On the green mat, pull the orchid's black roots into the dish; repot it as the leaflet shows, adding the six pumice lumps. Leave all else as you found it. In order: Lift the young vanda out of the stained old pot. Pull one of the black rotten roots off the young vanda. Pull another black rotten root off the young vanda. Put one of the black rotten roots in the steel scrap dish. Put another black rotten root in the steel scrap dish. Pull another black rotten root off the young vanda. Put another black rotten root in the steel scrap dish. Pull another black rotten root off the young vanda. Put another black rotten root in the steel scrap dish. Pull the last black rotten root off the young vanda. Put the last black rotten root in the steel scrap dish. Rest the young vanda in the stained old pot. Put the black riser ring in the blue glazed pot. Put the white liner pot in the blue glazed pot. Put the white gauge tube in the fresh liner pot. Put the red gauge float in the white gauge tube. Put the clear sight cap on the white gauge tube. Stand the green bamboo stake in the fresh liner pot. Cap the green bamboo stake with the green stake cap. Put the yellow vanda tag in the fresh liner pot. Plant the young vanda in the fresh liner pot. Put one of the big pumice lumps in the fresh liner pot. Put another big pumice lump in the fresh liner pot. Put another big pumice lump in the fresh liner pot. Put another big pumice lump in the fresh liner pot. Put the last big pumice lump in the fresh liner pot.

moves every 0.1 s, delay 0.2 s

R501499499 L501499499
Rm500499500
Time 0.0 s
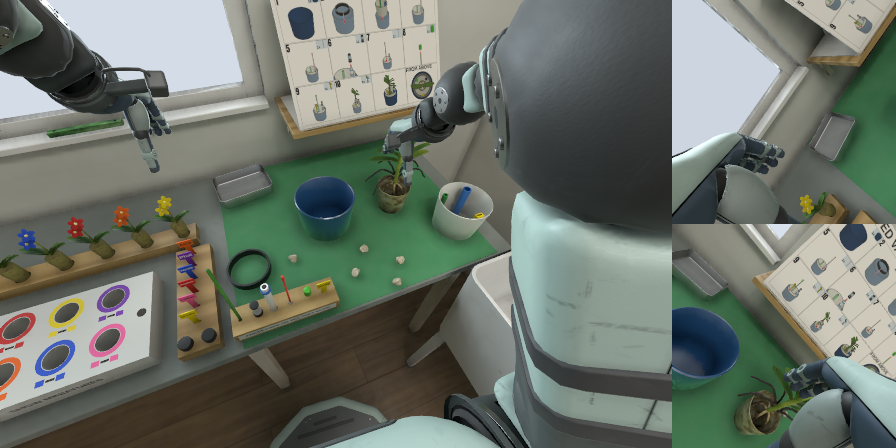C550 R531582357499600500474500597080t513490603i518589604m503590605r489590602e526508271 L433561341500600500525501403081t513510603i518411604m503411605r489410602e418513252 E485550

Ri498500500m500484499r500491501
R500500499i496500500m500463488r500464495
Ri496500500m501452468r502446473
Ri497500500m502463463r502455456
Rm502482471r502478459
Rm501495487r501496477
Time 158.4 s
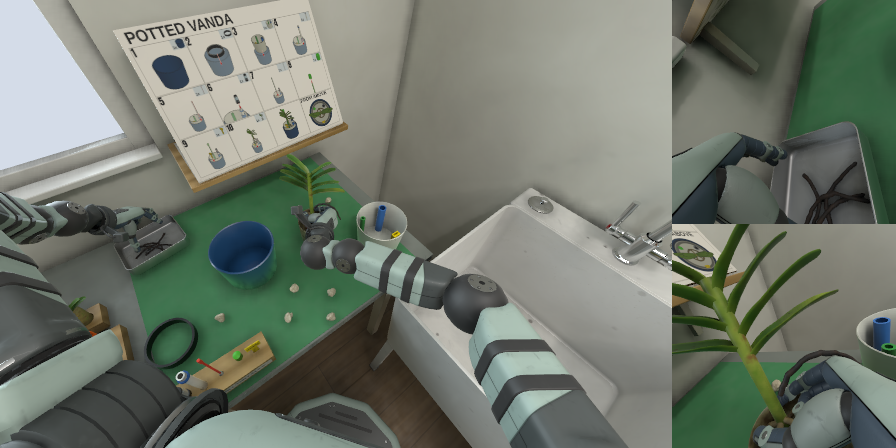C551 R486638371444545569581514557013t513521605i513557605m505537563r492534557e556601291 L375645360500600501488500401081t513511603i520415605m505410605r492466555e398548294 E515551

hold
hold
hold
R500498499t499501500
hold
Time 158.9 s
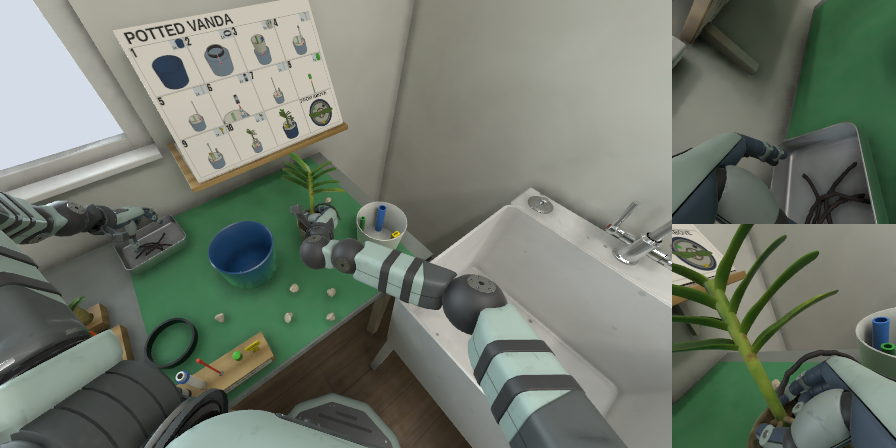C551 R486638371443545569581514557011t513523604i513557605m505537563r492533553e556601291 L375645360500600501488500401081t513511603i520415605m505410605r492466555e398548294 E515551

hold
Rt500499500r500500501
hold
hold
Rr500501501
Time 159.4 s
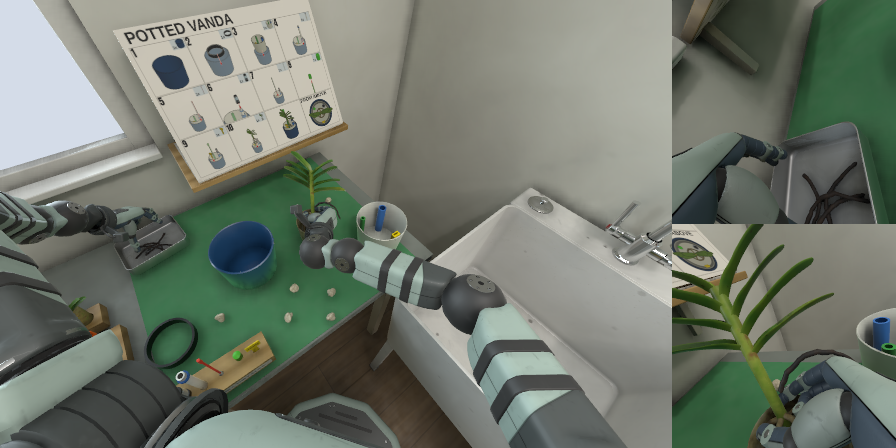C551 R486637371443545569581514557011t512523604i513557605m505537563r492532553e556601291 L375645360500600501488500401081t513511603i520415605m505410605r492466555e398548294 E515551

Rr500501502
hold
Rr500501502
Rr500501502
hold
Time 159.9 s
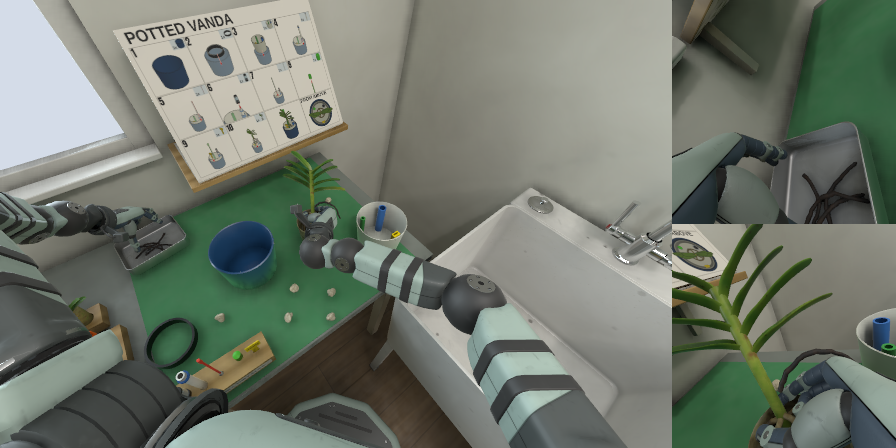C551 R486637371443545569581514557012t512522604i513557605m505537563r492533555e556601291 L375645360500600501488500401081t513511603i520415605m505410605r492466555e398548294 E515551

hold
Rr499501501
hold
hold
hold
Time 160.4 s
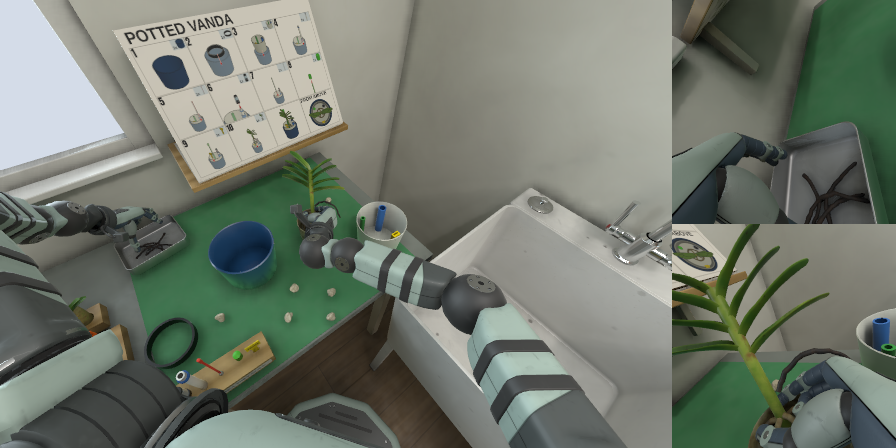C551 R486637371444545569581514557012t512522604i513557605m505537563r491534556e556601291 L375645360500600501488500401081t513511603i520415605m505410605r492466555e398548294 E515551

Rr501500500
hold
hold
hold
hold
hold
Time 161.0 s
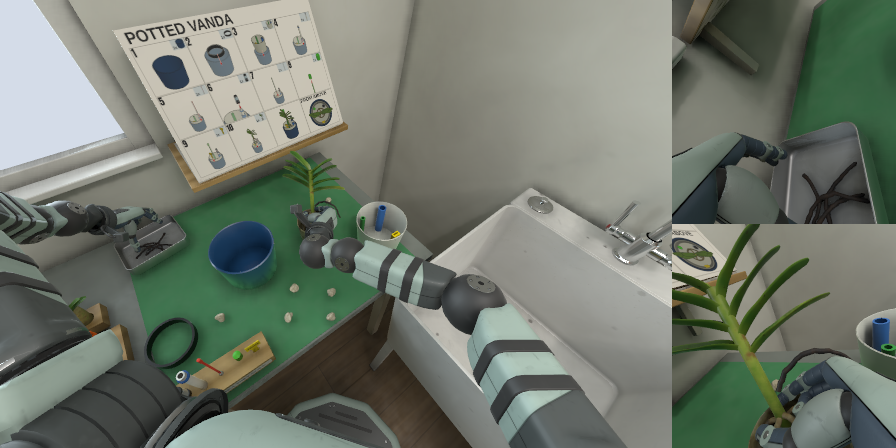C551 R486637371444546569581514557012t512522604i513557605m505537563r492534556e556601291 L375645360500600501488500401081t513511603i520415605m505410605r492466555e398548294 E515551

Rt501499501
hold
hold
Rr500499500
hold
Rt499501499r499499500
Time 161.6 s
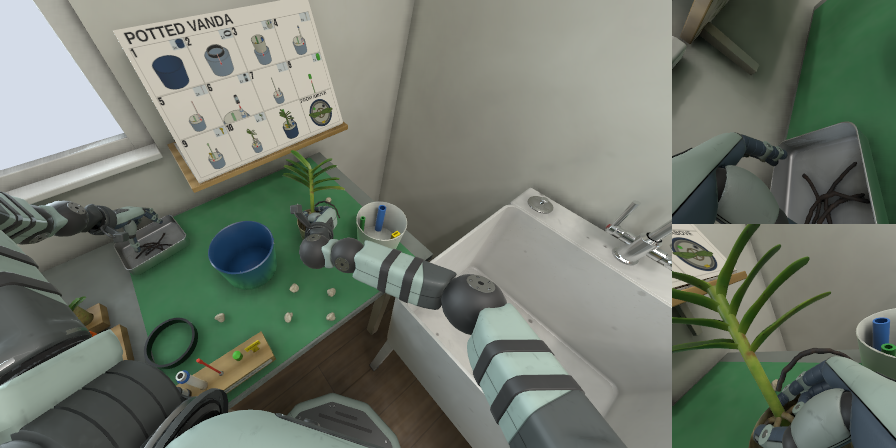C551 R486637371444546569581514557013t513521605i513557605m505537563r492534556e556601291 L375645360500600501488500401081t513511603i520415605m505410605r492466555e398548294 E515551

hold
hold
Rr500501500
hold
hold
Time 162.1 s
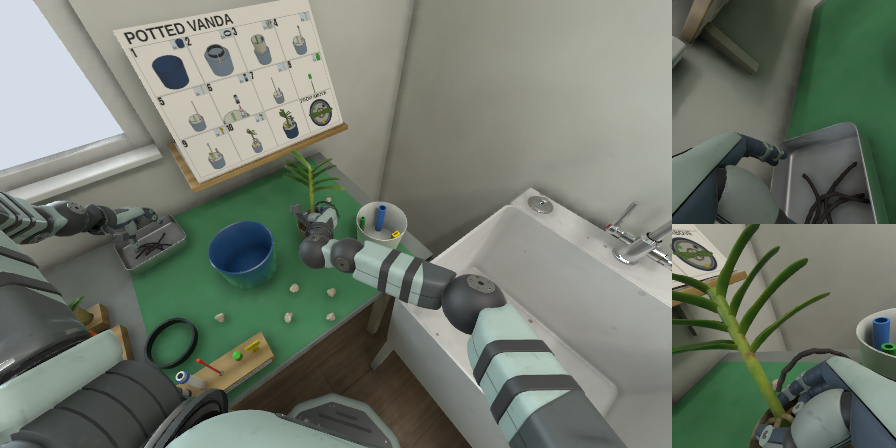C551 R486637371443545569581514557012t513522604i513557605m505537563r491533556e556601291 L375645360500600501488500401081t513511603i520415605m505410605r492466555e398548294 E515551

hold
hold
hold
Rr501500500
hold
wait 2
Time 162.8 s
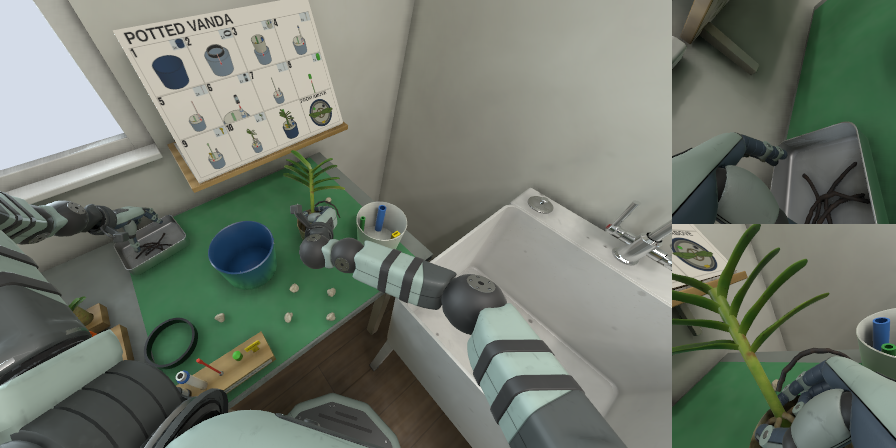C551 R486637371444545569581514557012t513522604i513557605m505537563r492534555e556601291 L375645360500600501488500401081t513511603i520415605m505410605r492466555e398548294 E515551

hold
hold
hold
hold
hold
Rr499500501
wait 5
Rr501500500
hold
hold
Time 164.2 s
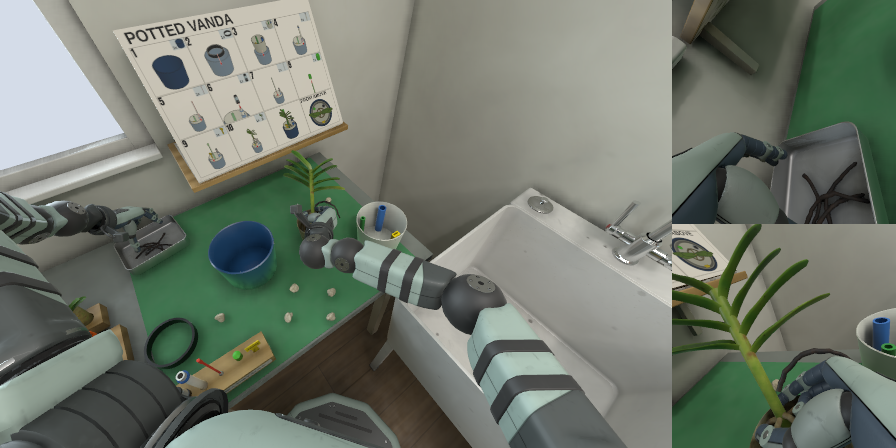C551 R486637371444545569581514557012t513522604i513557605m505537563r491534556e556601291 L375645360500600501488500401081t513511603i520415605m505410605r492466555e398548294 E515551

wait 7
Rr499500500
hold
hold
hold
hold
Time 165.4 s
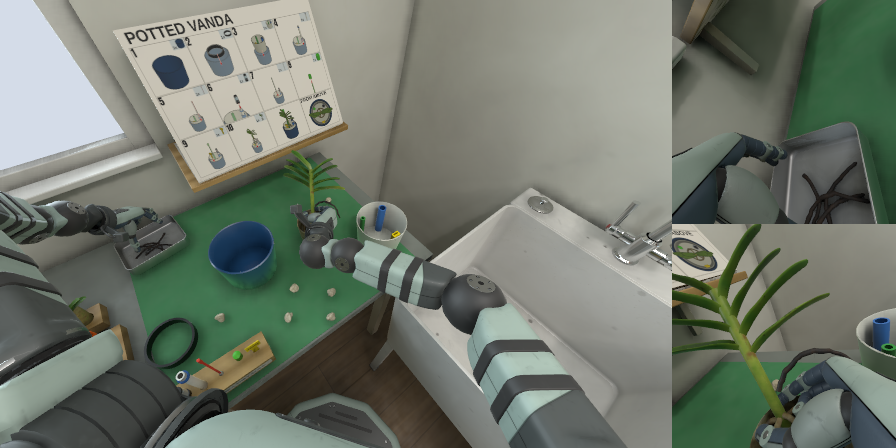C551 R486637371444545569581514557012t513522604i513557605m505537563r491534555e556601291 L375645360500600501488500401081t513511603i520415605m505410605r492466555e398548294 E515551

hold
hold
Rr501500501
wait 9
Rr499500500
hold
hold
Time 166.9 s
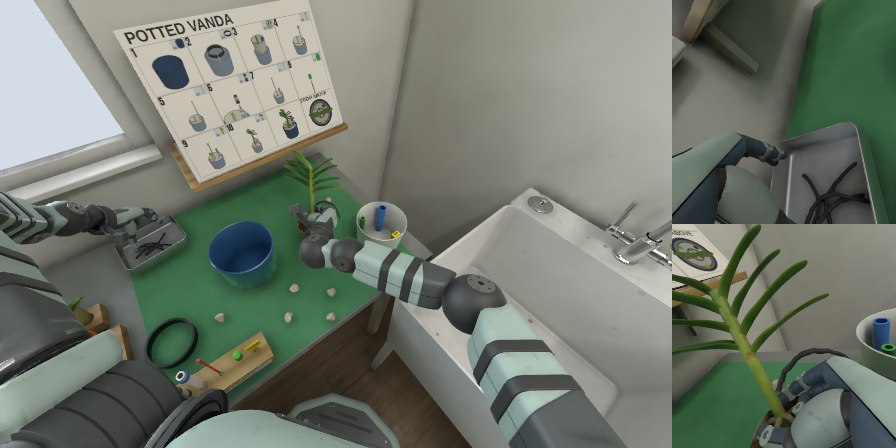C551 R486637371444546569581514557012t513522604i513557605m505537563r492534556e556601291 L375645360500600501488500401081t513511603i520415605m505410605r492466555e398548294 E515551

hold
hold
Rr501500500
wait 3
R501499499503496501500
R502500500505490501500r500501500
R502500500507487501500
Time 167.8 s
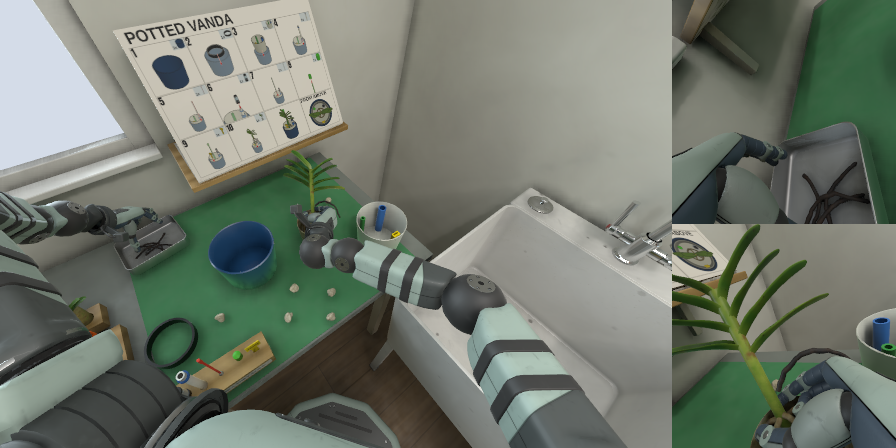C551 R486637371443545569580514558012t513522604i513557605m505537563r492533555e557600291 L375645360500600501488500401081t513511603i520415605m505410605r492466555e398548294 E515551

R503500501508485501500
R503501501508484501500
R502502501508484501500
R502502501508483501500t499500501
R502502501508483501500
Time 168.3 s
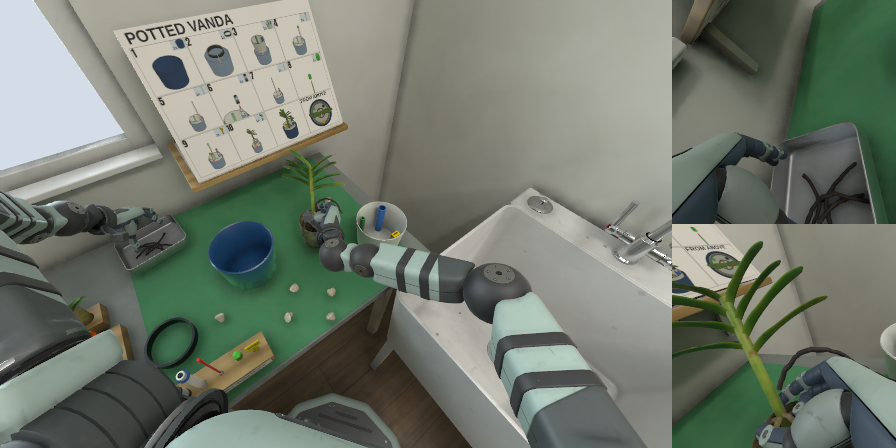C551 R486637372426535557563506578012t514522604i513557605m505537563r492534554e564593293 L375645360499600501488501401081t513511603i520415605m505410605r492466555e398548294 E515551

R502502502508484502500r500500502
R502501502508484502500t497501500
R502501500507486501500r500499501
R502501499506489500500t496502499
R501501499503494500500
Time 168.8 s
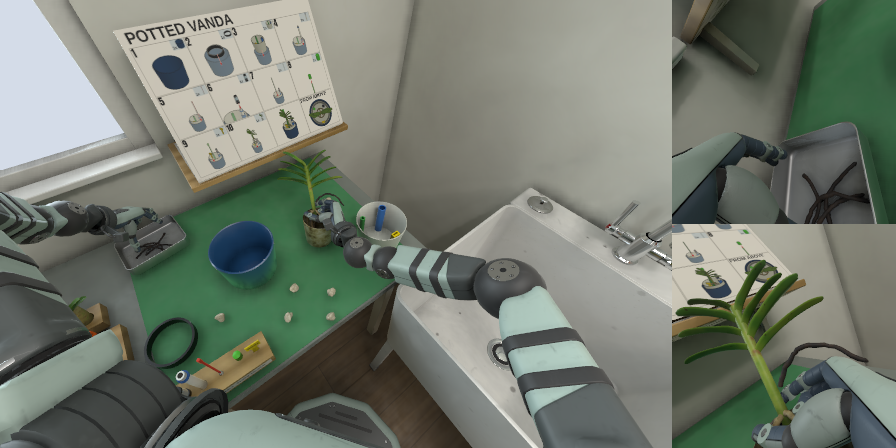C551 R486636373411526537537494593013t515521605i513557605m505537563r492534556e566593293 L375645360500600501488500401081t513511603i520415605m505410605r492466555e398548294 E515551

Rt495502499r499500500
Rt495502499m500499500
Rt495502499
hold
Rt495503499
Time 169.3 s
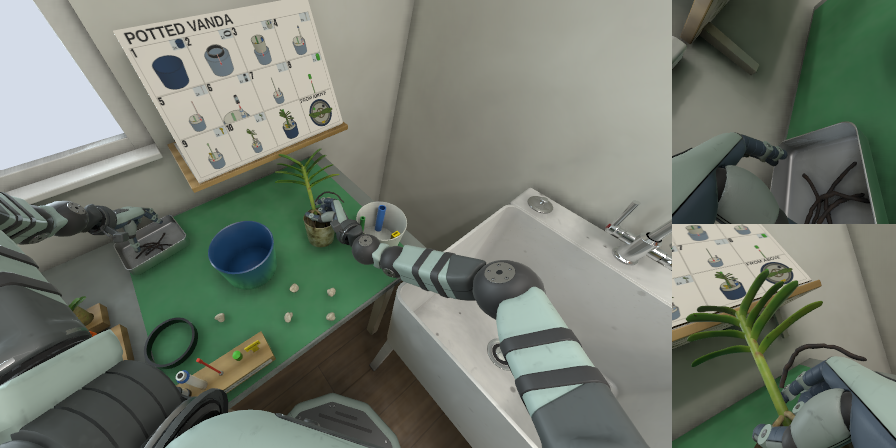C551 R486636373408525531530491595013t514521605i513557605m505537563r491533556e566593293 L375645360500600501488501401081t513511603i520415605m505410605r492466555e398548294 E515551

Rr500501500
Rt494503499
Rm501500500r501501499
Rt494504499
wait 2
Rr500499500
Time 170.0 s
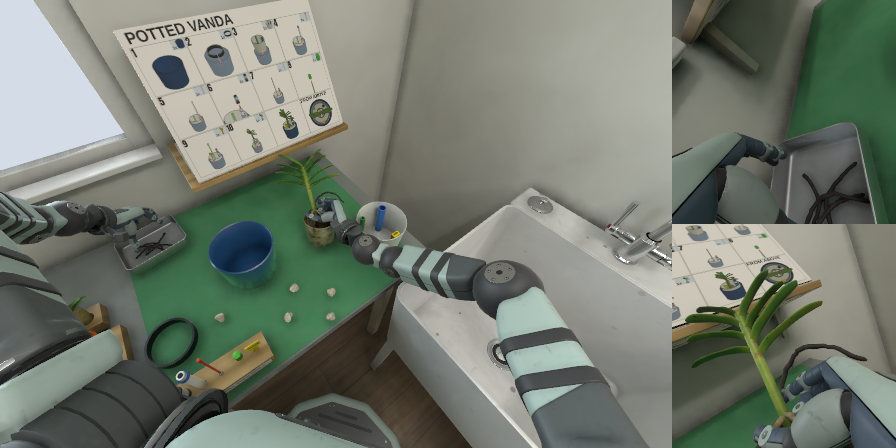C551 R486636373408525531530491595013t513521605i513557605m506537562r492534555e566593293 L375645360500600501488501401081t513511603i520415605m505410605r492466555e398548294 E515551

Rm500499499
Rr500499501
Rt494504498
Rt494505498
Rm499499500
hold
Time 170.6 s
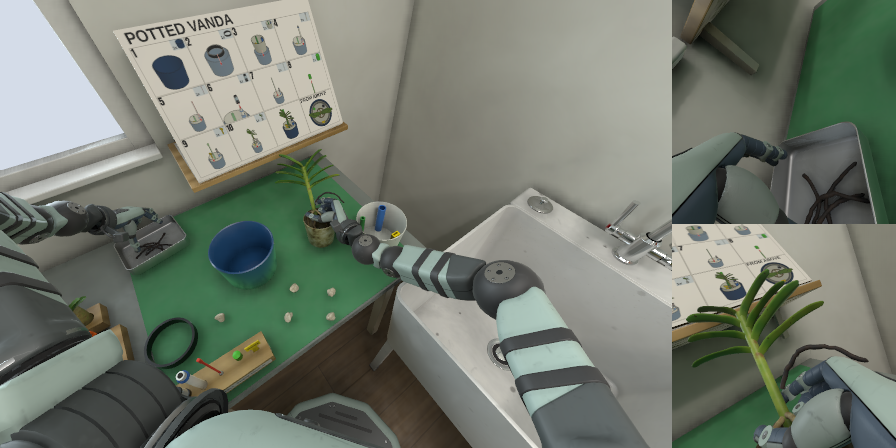C551 R486636373408525531530491595013t513521604i513557605m506537562r492533555e566593293 L375645360500600501488501401081t513511603i520415605m505410605r492466555e398548294 E515551

hold
Rr500501500
Rt495506499
hold
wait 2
Rr500500501
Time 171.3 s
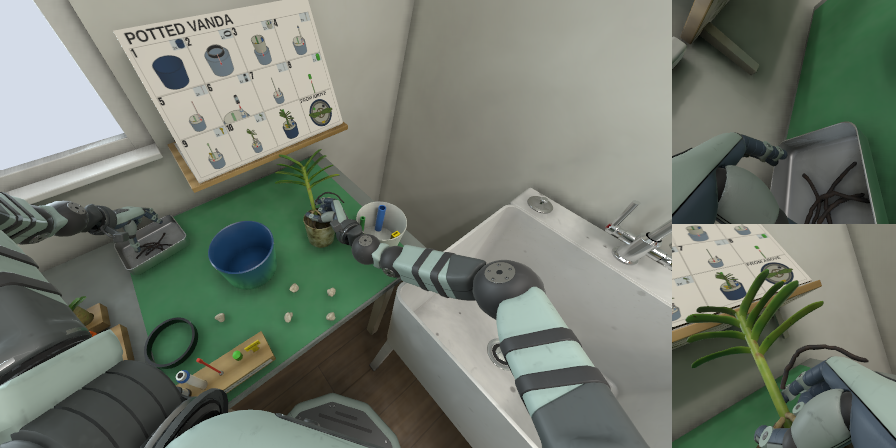C551 R486636373408525531530491595013t512521605i513557605m505537562r492534555e566593293 L375645360500600501488501401081t513511603i520415605m505410605r492466555e398548294 E515551

hold
hold
Rt495506498
hold
hold
Rt495507498
Rm501499499
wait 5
Rm500498499
Rt495507499
Rm499498499r499501501
hold
Rt495508498
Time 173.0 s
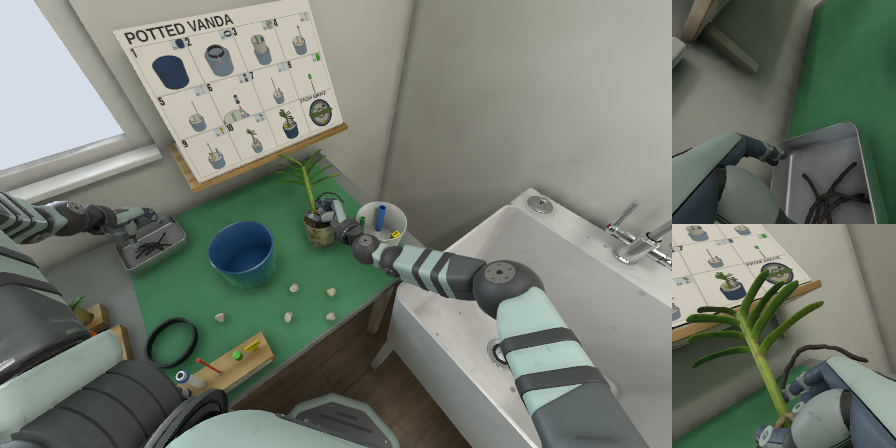C551 R486636373408525531530491595012t512521605i513557605m505536562r492534555e566593293 L375645360500600501488501401081t513511603i520415605m505410605r492466555e398548294 E515551

Rm500499499
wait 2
Rr501500500
hold
Rr501499500
Rt496508497
hold
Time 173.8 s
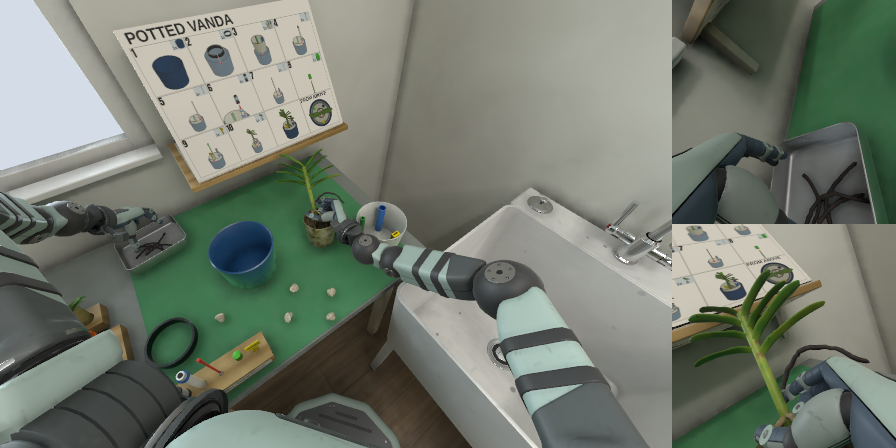C551 R486636373408525531530491595012t512522605i513557605m505537562r491534556e566593293 L375645360500600501488501401081t513511603i520415605m505410605r492466555e398548294 E515551

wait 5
Rm501499500
Rr500500499
hold
Rt495508498
hold
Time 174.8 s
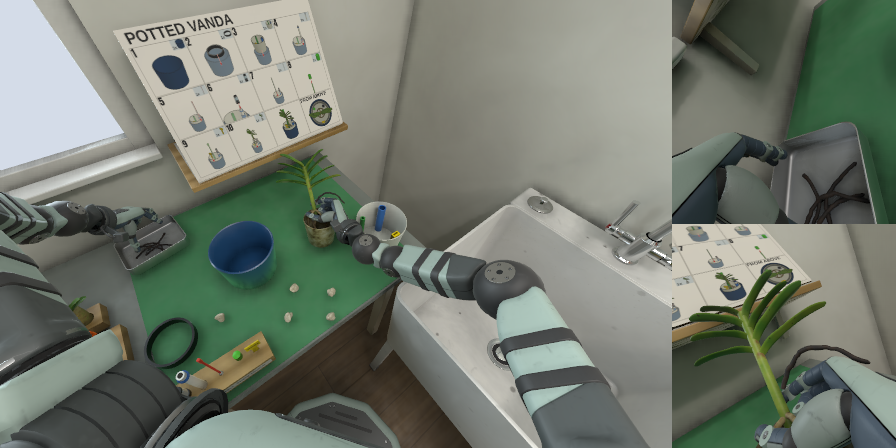C551 R486636373408525531530490595012t513522604i513557605m506536562r492534555e566593293 L375645360500600501488501401081t513511603i520415605m505410605r492466555e398548294 E515551

hold
hold
Rm500499500
hold
Rm499499500
hold
hold
Rr500499501
Rt495508499
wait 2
Rr500501500
hold
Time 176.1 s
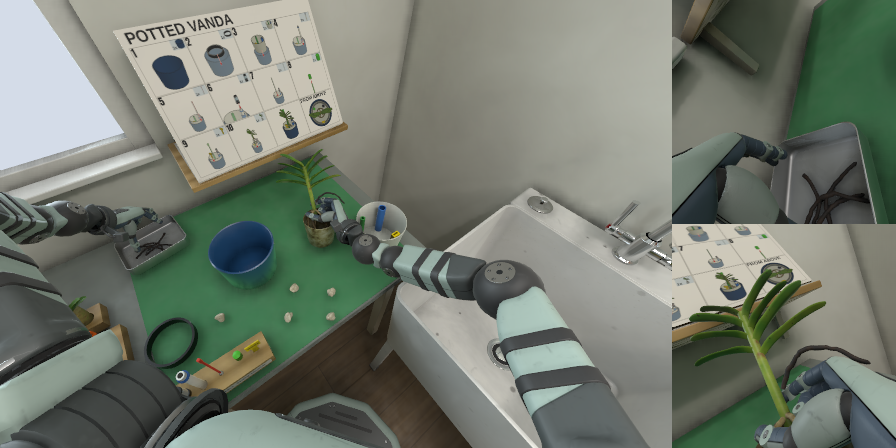C551 R486636373408525531530490595012t512522605i513557605m505536563r492533556e566593293 L375645360500600501488501401081t513511603i520415605m505410605r492466555e398548294 E515551

Rt496508497
hold
hold
R501502499499503500500
R501500499496508499500m501499499
R501499500494512499500
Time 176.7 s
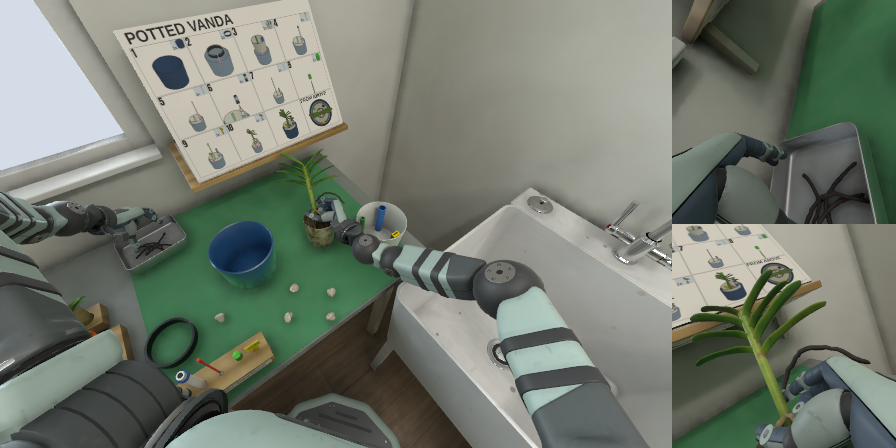C551 R486636373409525532530491595011t513522604i513557605m505537562r492534555e566593293 L375645360500600501488501401081t513511603i520415605m505410605r492466555e398548294 E515551

R501497500494515499500r501500500e498500500
R501497500493516499500
R501497500493515499500
R500498500493515498500t498504499
R500499500493515498500t499502500
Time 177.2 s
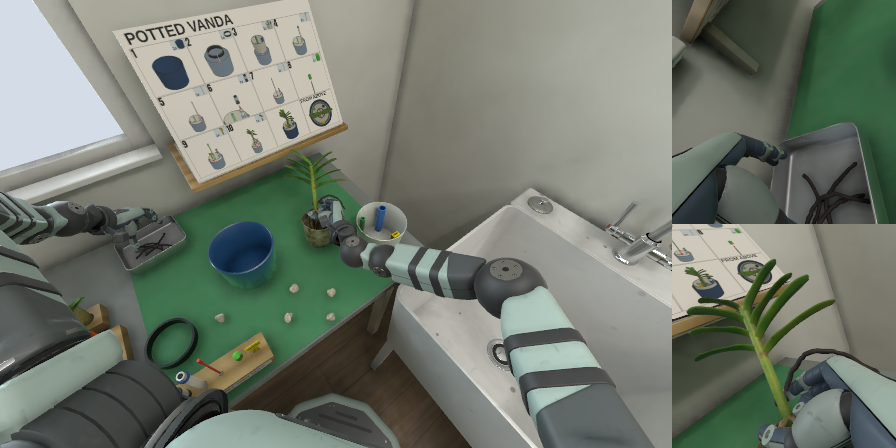C551 R487636374419532550553501585008t510526603i513557605m506536562r492534556e565592293 L375645360500600501488500401081t513511603i520415605m505410605r492466555e398549294 E515551

R502497498494514499500t499500500m499500501
R505495495494512499500t500498501i500500501m499501501
R511491488496508499500t501497501r499500499
R519487481t502496501
R522486479t502496501r499500500
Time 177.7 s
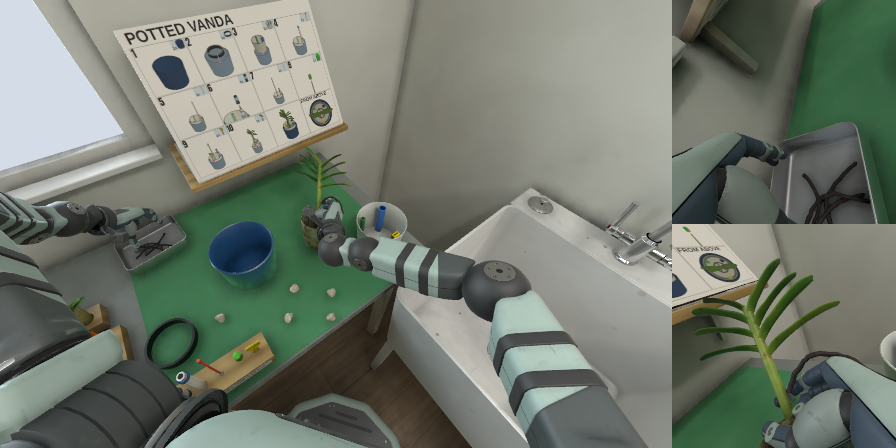C551 R489635373435541564572509568007t510527603i513557605m505536562r492534556e564594292 L375646360500600500488500401081t513511603i520415605m505410605r492466555e398548294 E515551

R519487480t502497500
R512491487
Rt501499500
hold
hold
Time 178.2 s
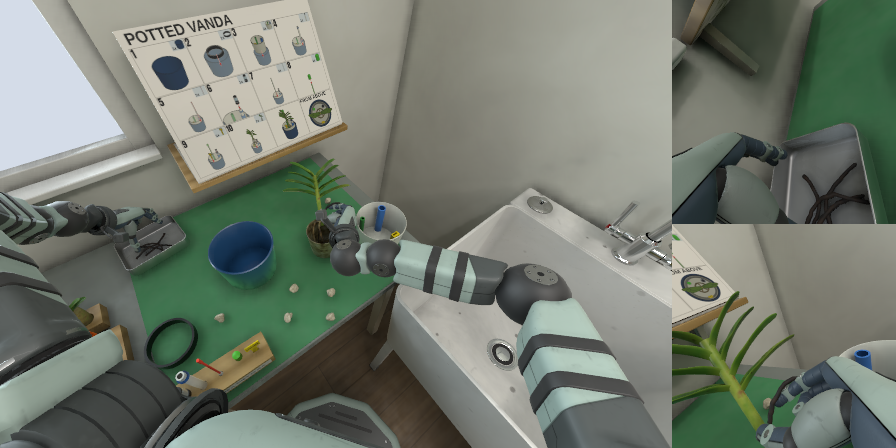C551 R497629365436541565573509567011t512523604i513557606m505537562r491534555e574593291 L374645360499600501488501401081t513511603i520415605m505410605r492466555e398549294 E515551

hold
hold
hold
R501500498
hold
R501500499
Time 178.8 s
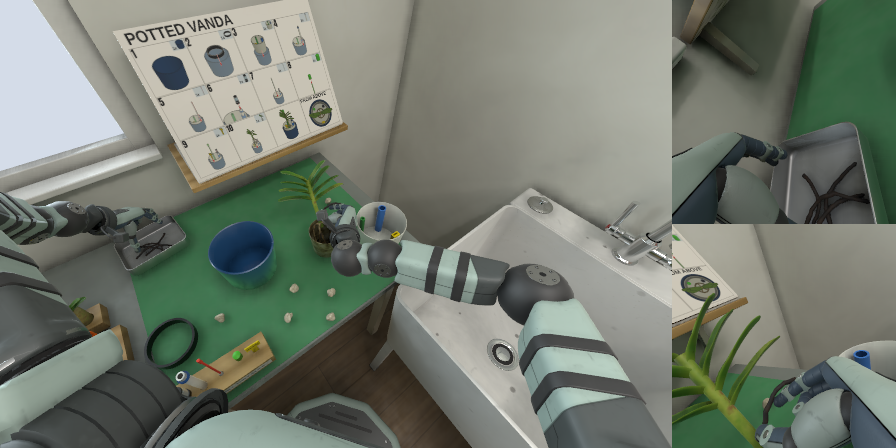C551 R497629365436541564573509567012t513522604i513557606m505537562r491534555e574593291 L375645360500600501488500401081t513511603i520415605m505410605r492466555e398549294 E515551

hold
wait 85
R501499498500501500500
R501499493500504499500
R499499487500508498500
R496500486500512497500
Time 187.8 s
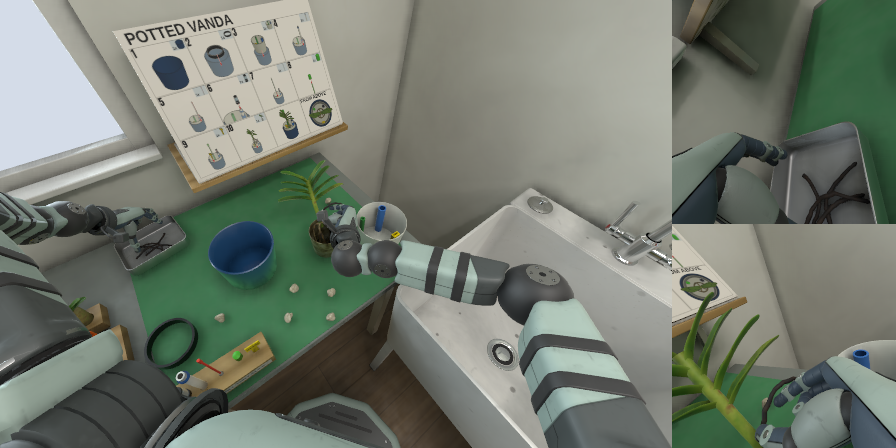C551 R497630364437542565574509566012t513522604i513557606m505537562r491534555e574594291 L375646360500600501488500401081t513511603i520415605m505410605r492466555e398549294 E515551

R494503487499513496500
R493506491499512496500
R493507496499509497500
R494506502500505499500
R495505506
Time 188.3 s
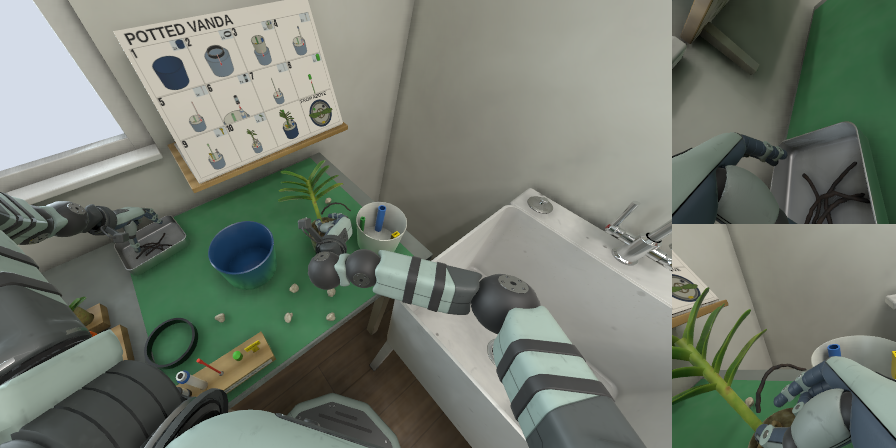C551 R495632359454547576587504549012t513522604i513557606m505537562r491534556e563601290 L375646360500600501488500401081t513511603i520415605m505410605r492466555e398549294 E515551

R496504509
R496504508500500500500
R497502504
hold
hold
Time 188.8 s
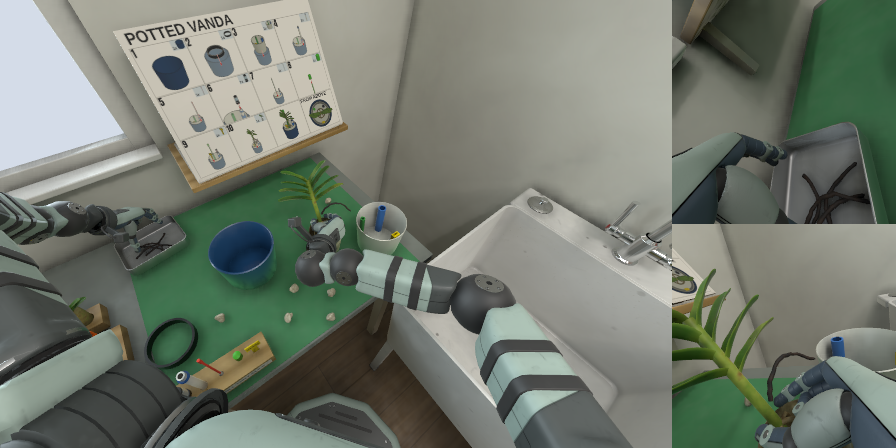C551 R492635363457547577588504547012t513522604i513557606m505537562r491534556e558601291 L375646360500600501488500401081t513511603i520415605m505410605r492466555e398549294 E515551

hold
hold
R501500499
hold
Rt500503500i500494499
Rt500505500i500493499
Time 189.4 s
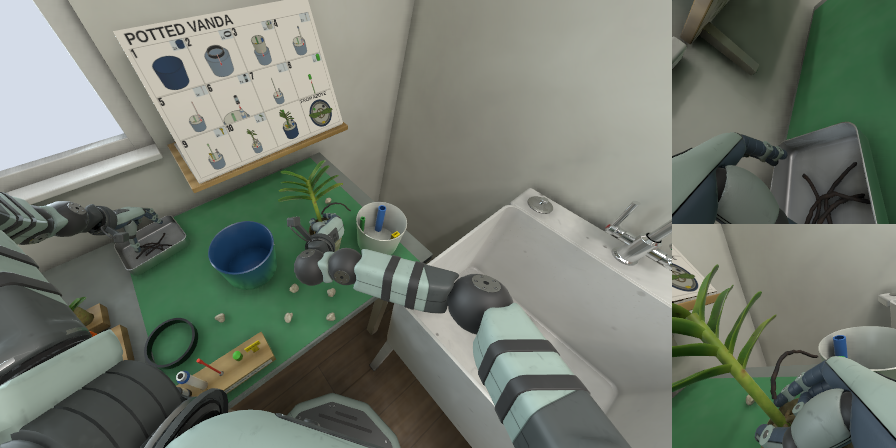C551 R492635363457547577588504547012t513522604i513557606m505537562r491534556e558601291 L375645360500600501488500401081t513511603i520415605m505410605r492466555e398549294 E515551

R501500498
Rt500504500i501495500
Rt500504500i500496500
Rt500504500i500496500
Rt500504500i501495500
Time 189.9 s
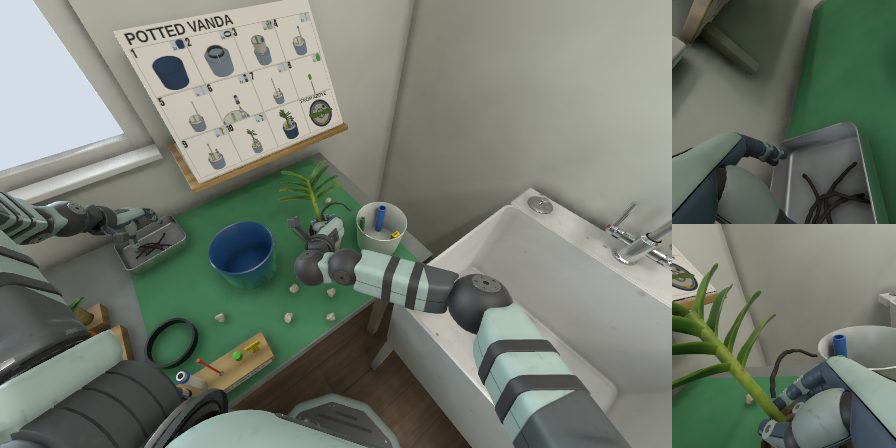C551 R492636363457547577588504547002t513528604i513549605m505537562r491534556e558601291 L375646360500600501488500401081t513511603i520415605m505410605r492466555e398549294 E515551

Rt500501500i500498500
Rt500505498i501495498m500500498r500500499
Rt501507497i501494497m500500497r500500497
R501496499502500501500t501509497i502492497
R501490499506500504500t501508498i501493498m500500497
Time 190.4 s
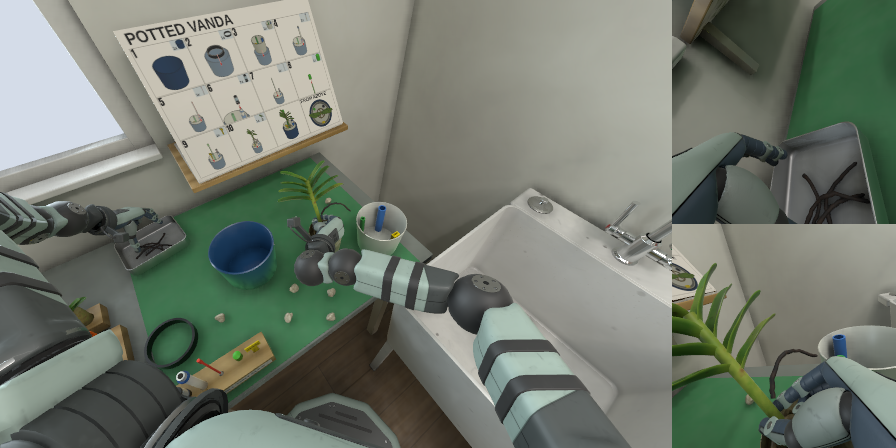C551 R492636363457547577588504547000t513530604i514546605m505537561r491534555e558601291 L375646360500600501488500401081t513511603i520415605m505410605r492466555e398549294 E515551

R501484498509500506500r500500498
R501480498511500507500m500500497r500500498
R501476498511500508500r500500498
R501471499510500507500
R501470499508500505500i501492497m500500498r500501498
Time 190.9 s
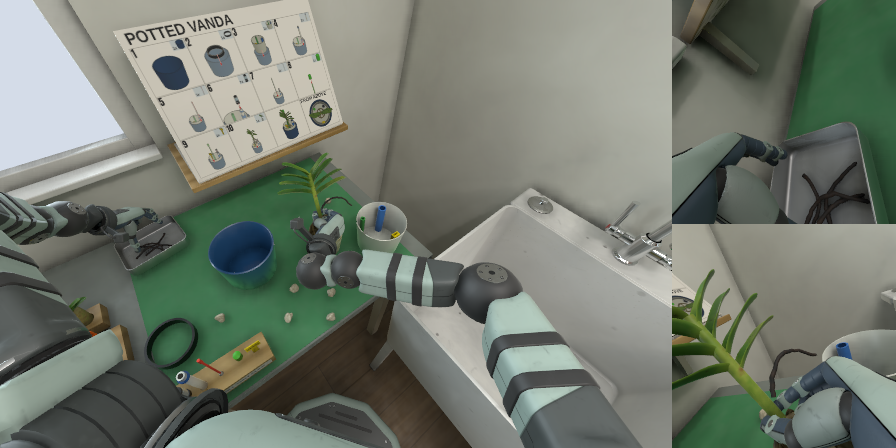C551 R492626363453529583588506548000t513531604i514546605m505537557r491534551e560593293 L375646360500600501488500401081t513511603i520415605m505410605r492466555e398549294 E515551

R501472498507500505500
R501479498505500504500
R501490499
R501497499501500500500i501493498m500500499r500501499
hold
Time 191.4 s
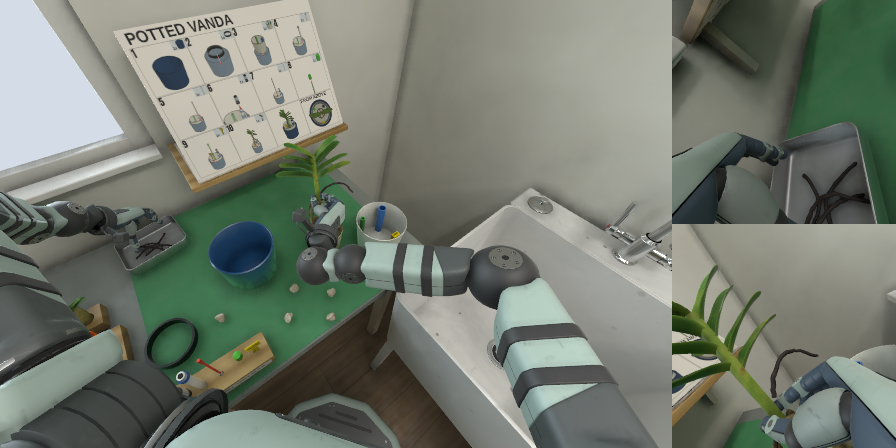C551 R492614363451516586587507548000t513531604i514546605m505537555r491535549e561586295 L375645360500600501488500401081t513511603i520415605m505410605r492466555e398549294 E515551

hold
hold
hold
hold
hold
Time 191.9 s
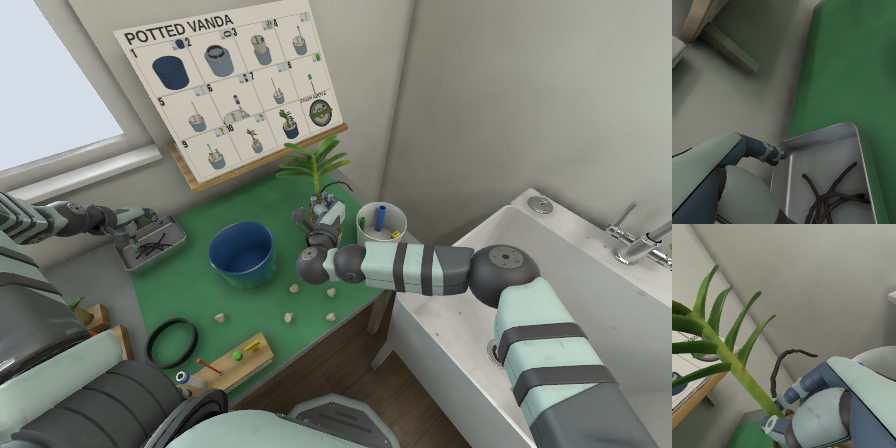C551 R492614363451516586587507548000t513531604i514546606m505537555r491536548e561586295 L375646360500600501488500401081t513511603i520415605m505410605r492466555e398549294 E515551

hold
hold
hold
hold
hold
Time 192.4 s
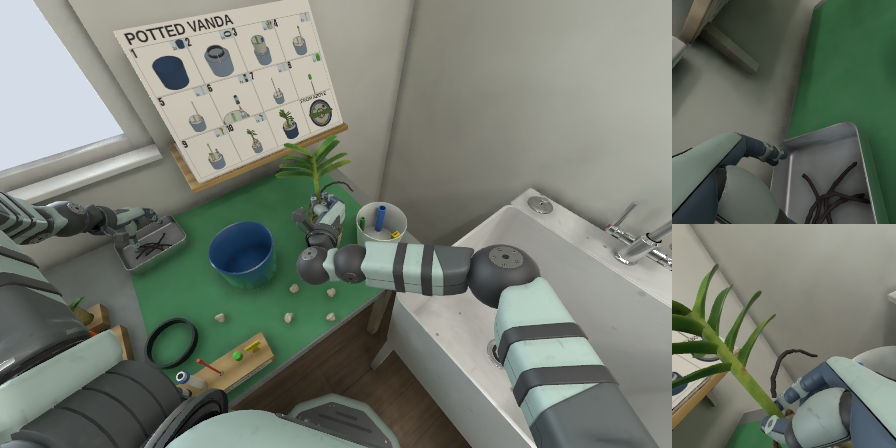C551 R492614363451516586587507548000t513531604i514546606m505537555r491536548e561586295 L375646360500600501488500401081t513511603i520415605m505410605r492466555e398549294 E515551

hold
hold
hold
hold
hold
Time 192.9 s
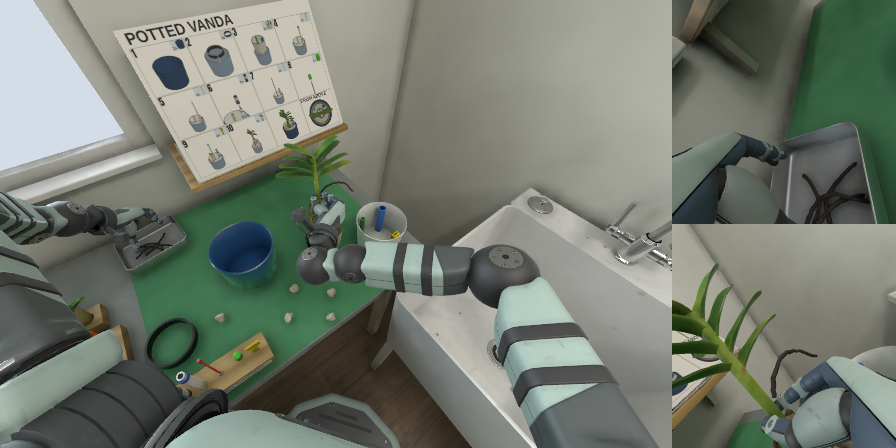C551 R492614363451516586587507548000t513531604i514546606m505537555r491536548e561586295 L375646360500600501488500401081t513511603i520415605m505410605r492466555e398549294 E515551

hold
hold
hold
hold
hold
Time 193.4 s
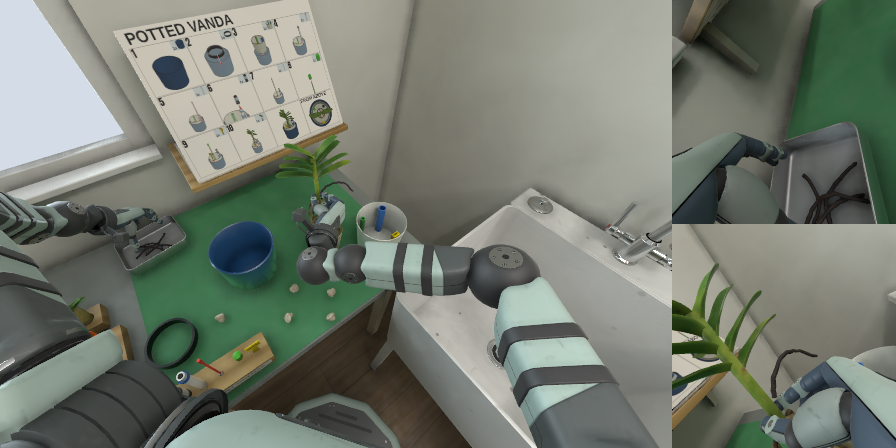C551 R492614363451516586587507548000t513531604i514546606m505537555r491536548e561586295 L375646360500600501488500401081t513511603i520415605m505410605r492466555e398549294 E515551

hold
hold
hold
hold
hold
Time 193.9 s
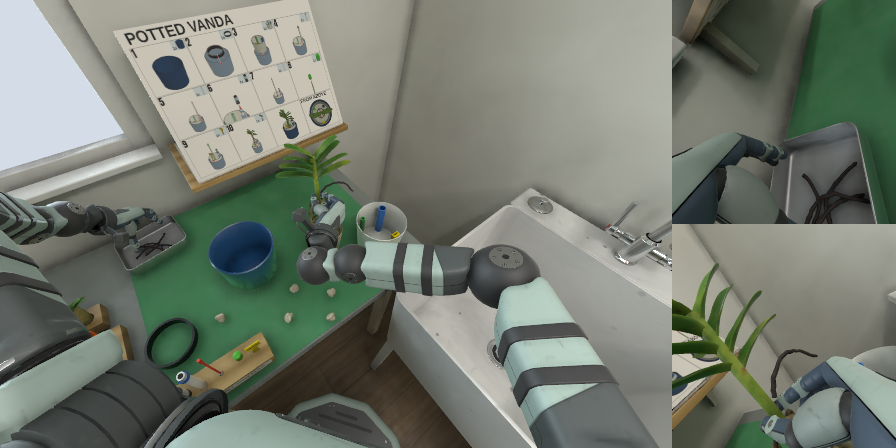C551 R492614363451516586587507548000t513531604i514546606m505537555r491536548e561586295 L375646360500600501488500401081t513511603i520415605m505410605r492466555e398549294 E515551

hold
hold
hold
hold
hold
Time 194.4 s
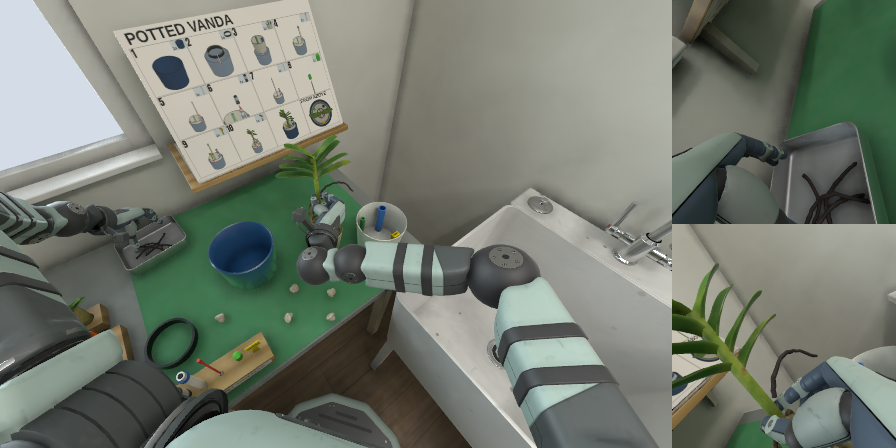C551 R492614363451516586587507548000t513531604i514546606m505537555r491536548e561586295 L375646360500600501488500401081t513511603i520415605m505410605r492466555e398549294 E515551

hold
hold
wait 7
Rt502507498
hold
hold
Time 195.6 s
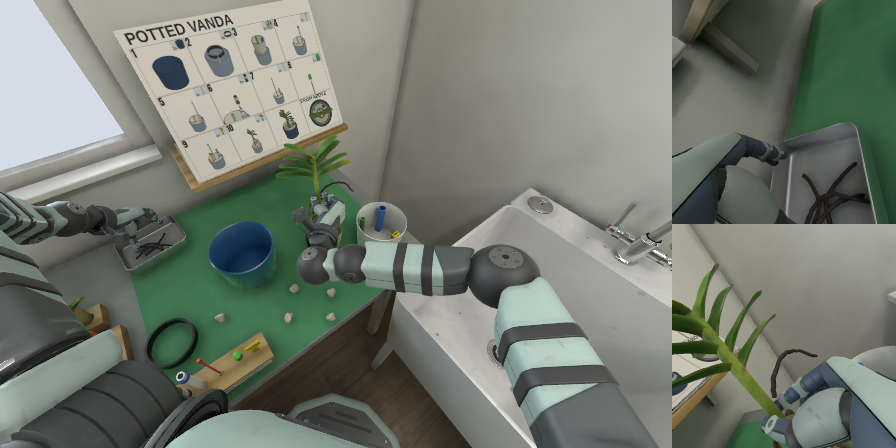C551 R492614363451516586587507548000t513531604i514546606m505537555r491536548e561586295 L375646360500600501488500401081t513511603i520415605m505410605r492466555e398549294 E515551

hold
hold
hold
hold
hold
